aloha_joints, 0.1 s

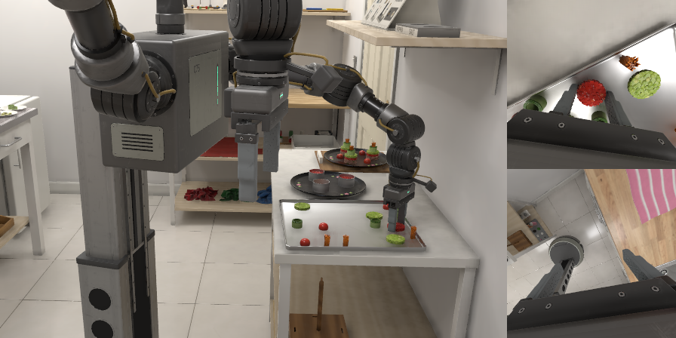R joints -9 131 13 111 -75 38 124, 386 -507 1302, 0 0 -100, 0 -100 0, 110. L joints 79 33 -108 64 -64 1 99, 590 357 896, 0 0 -100, -41 -91 0, 51. Torso joints 872. Base. Camera 541 -1146 1521, -24 92 -30, 97 25 2
[1.373, 0.577, -1.880, 1.122, -1.120, 0.026, 1.722, 0.47, -0.158, 2.283, 0.230, 1.930, -1.302, 0.657, 2.166, 1.00, 0.872, 0.000, 0.000, 0.000]

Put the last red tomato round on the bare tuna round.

[1.374, 0.576, -1.881, 1.119, -1.122, 0.028, 1.720, 0.44, -0.158, 2.283, 0.230, 1.930, -1.302, 0.657, 2.165, 1.00, 0.872, 0.000, 0.000, 0.000]
